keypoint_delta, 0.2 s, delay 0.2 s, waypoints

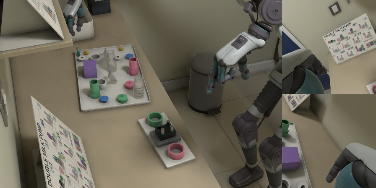R -327 1061 1772, 1 100 0, -57 0 -82, 9, tips 21 37 153, 24 78 155, 8 54 93. L 249 800 1024, 0 100 0, 87 0 50, 83, tips 22 14 152, 22 -126 154, 8 -54 93. Base. Camera 1213, -1 64 77, 100 1 0

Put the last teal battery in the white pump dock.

R499521502499499501499499501t500500500i500499500m500500500 L500499500505501502497501497t500500500i500496498m500500500 B500500500
